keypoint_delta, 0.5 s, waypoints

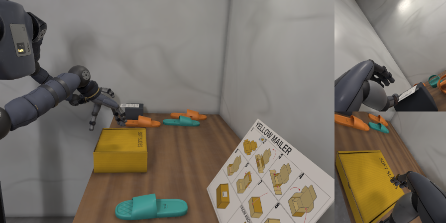R -216 351 1003, 0 100 0, 77 0 64, 96, tips 15 -12 123, 21 105 124, 4 106 125, -12 106 122, -28 104 102. L -328 413 1662, 91 42 7, -42 91 -3, 26, tips 15 -26 124, 21 -67 125, 4 -67 125, -13 -67 121, -28 -70 109. Base. Camera 529, 1 28 96, 100 -4 0

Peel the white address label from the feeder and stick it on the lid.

R501500500499500500499501500t500500500i500500500m500500500r500500500l500499500 L507520500498505500502497501t500500500i500500500r500501500l500500500 B500500500
